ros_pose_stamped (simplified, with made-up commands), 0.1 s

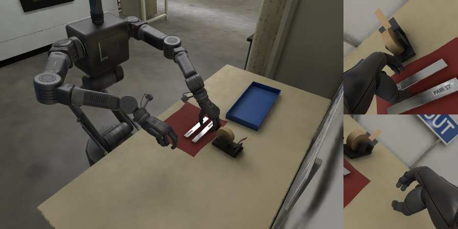R 699 -233 904, 34 6 -94, 92 16 35, 32, tips 16 23 125, 24 70 125, 7 70 125, -10 40 66, -22 39 60. L 731 20 835, 0 -3 -100, -100 -1 0, 46, tips 15 -16 124, 24 -77 126, 6 -77 125, -10 -39 62, -22 -39 56. Base. Camera 1105 -717 1592, -48 60 -64, 78 63 0
right_pose: {position: {x: 0.6994, y: -0.2334, z: 0.9035}, orientation: {x: 0.634, y: 0.753, z: 0.135, w: 0.112}}
right_gripper: {position: 0.0315}
right_thumb: {thumb_x: 0.0155, thumb_y: 0.0233, thumb_z: 0.1247}
right_index: {index_x: 0.0238, index_y: 0.0700, index_z: 0.1253}
right_middle: {middle_x: 0.0067, middle_y: 0.0696, middle_z: 0.1255}
right_ring: {ring_x: -0.0098, ring_y: 0.0403, ring_z: 0.0657}
right_little: {little_x: -0.0215, little_y: 0.0392, little_z: 0.0597}
left_pose: {position: {x: 0.7310, y: 0.0203, z: 0.8346}, orientation: {x: 0.711, y: -0.703, z: 0.011, w: 0.012}}
left_gripper: {position: 0.0460}
left_thumb: {thumb_x: 0.0152, thumb_y: -0.0158, thumb_z: 0.1244}
left_index: {index_x: 0.0237, index_y: -0.0768, index_z: 0.1256}
left_middle: {middle_x: 0.0062, middle_y: -0.0767, middle_z: 0.1254}
left_ring: {ring_x: -0.0097, ring_y: -0.0391, ring_z: 0.0624}
left_little: {little_x: -0.0216, little_y: -0.0393, little_z: 0.0561}
base: {forward: 0.0000, left: 0.0000, turn_left: 0.000}

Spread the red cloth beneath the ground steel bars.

right_pose: {position: {x: 0.6995, y: -0.2335, z: 0.9035}, orientation: {x: 0.635, y: 0.753, z: 0.135, w: 0.112}}
right_thumb: {thumb_x: 0.0154, thumb_y: 0.0235, thumb_z: 0.1247}
right_index: {index_x: 0.0238, index_y: 0.0704, index_z: 0.1252}
right_middle: {middle_x: 0.0066, middle_y: 0.0697, middle_z: 0.1254}
right_ring: {ring_x: -0.0098, ring_y: 0.0402, ring_z: 0.0656}
right_little: {little_x: -0.0209, little_y: 0.0389, little_z: 0.0592}
left_pose: {position: {x: 0.7343, y: 0.0447, z: 0.8342}, orientation: {x: 0.710, y: -0.703, z: 0.030, w: 0.030}}
left_gripper: {position: 0.0502}
left_thumb: {thumb_x: 0.0154, thumb_y: -0.0137, thumb_z: 0.1243}
left_index: {index_x: 0.0237, index_y: -0.0796, index_z: 0.1257}
left_middle: {middle_x: 0.0067, middle_y: -0.0794, middle_z: 0.1255}
left_ring: {ring_x: -0.0097, ring_y: -0.0390, ring_z: 0.0635}
left_little: {little_x: -0.0209, little_y: -0.0393, little_z: 0.0573}
base: {forward: 0.0001, left: 0.0002, turn_left: 0.000}
